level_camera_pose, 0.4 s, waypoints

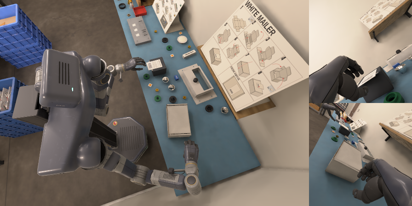R 168 907 79, 5 95 31, 14 -31 94, 31, tips 15 24 125, 21 70 125, 4 70 125, -12 71 121, -28 73 109. L -112 930 687, 79 57 24, -55 82 -16, 34, tips 15 -23 125, 21 -71 126, 4 -71 125, -13 -72 122, -27 -74 109. Base. Camera 1824, -2 93 38, 100 2 0
R542727270505595531514469594031t500500500i500500500m500500500r500500500l500500500 L472733422579557524445582484034t500500500i500500500m500500500r500500500l500500500 B500500500

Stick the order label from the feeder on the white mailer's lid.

Rt500499499 L480737426579557522445582486034
